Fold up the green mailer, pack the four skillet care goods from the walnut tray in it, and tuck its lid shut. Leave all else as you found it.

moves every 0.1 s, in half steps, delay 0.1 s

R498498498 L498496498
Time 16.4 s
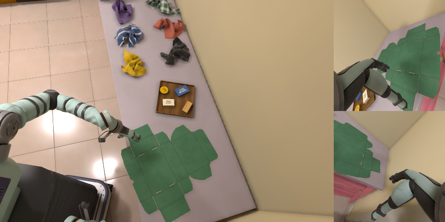C566 R472739221500600500599500486081t513490603i518589604m503590605e399735185 L481754316500600500401500514081t513510603i518411604m503411605e392721350

B500503502
B500511508
R498496502 L498498502 B500522516
B500532524
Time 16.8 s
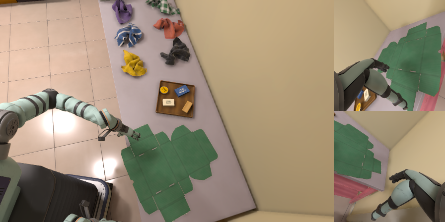C566 R473740224500600500599500487081t513490603i518589604m503590605e400735187 L480753320500600500401500512081t513510603i518411604m503411605e391721352

B500541531
B499549537
B499556541
B499560544
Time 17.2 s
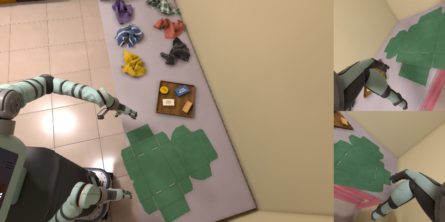C566 R476740255500600500600500498081t513490603i518589604m503590605e407735208 L473754351500600500400500502081t513510603i518411604m503411605e382721371

B499561545
B499561546
B498560545
B498556542
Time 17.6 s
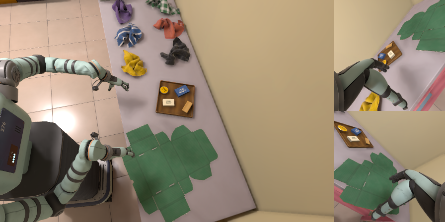C566 R475739297500600499599500512081t513490603i518589604m503590605e413735240 L459754392500600500401500488081t513510603i518411604m503411605e366721398

B499551538
B500543532
B500534525
B500525518
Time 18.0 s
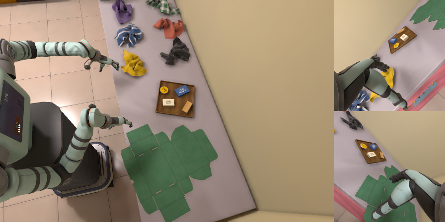C566 R470739330500600499597500523081t513490603i518589604m503590605e415735267 L443754422500600499403500477081t513510603i518411604m503411605e350721418

B500514511
hold
hold
hold
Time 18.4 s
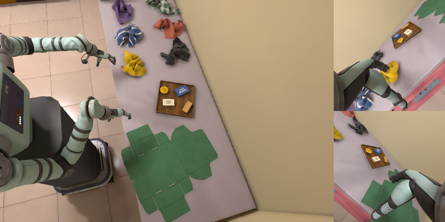C566 R468739337500600500597500525081t513490603i518589604m503590605e415735275 L439754428500600500403500475081t513510603i518411604m503411605e344721424

hold
hold
hold
R498502500e511504491 L498502500e499500506
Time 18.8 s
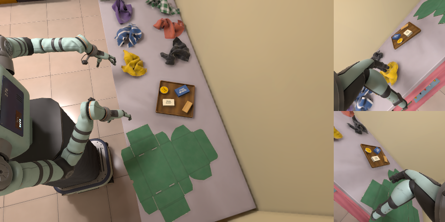C566 R468739336500600500597500525081t513490603i518589604m503590605e415735276 L440754428500600500403500475081t513510603i518411604m503411605e344721424

R498514496e528512479 L498514496e499504514
R501530492e537524476 L501528494e498516518
R501542494e539532476 L501538494e498524518
R500550498e539532474 L498548496e499530514
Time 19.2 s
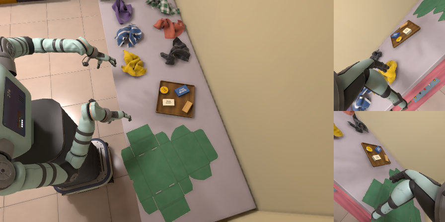C566 R468745336500600499597500525081t513490603i518589604m503590605e420737271 L440760428500600500403500475081t513510603i518411604m503411605e344722427

R500546500e534530479 L498546500e499530512
R498538500e528532487 L498540502e501528512
R498536498e525532489 L498538500e501530512
R498536496e525532489 L498534498e501530510
